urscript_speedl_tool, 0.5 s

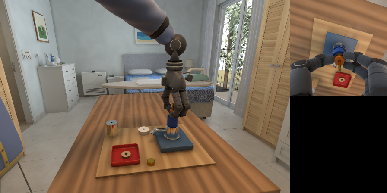R 108 242 566, 0 100 0, 33 0 -94, 21, tips 0 -22 158, 15 22 160, -15 22 160. Base. Camera 1197, 0 28 96, 100 1 0

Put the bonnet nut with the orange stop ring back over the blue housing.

speedl(in_tool([0.001, 0.002, 0.001, -0.01, 0.01, 1.95]), a=5)
rq_move(245)
set_thumb([0.000, -0.002, 0.001])
set_index([0.000, 0.002, 0.002])
set_middle([0.000, 0.002, 0.001])
set_base([0.000, 0.000, 0.000])
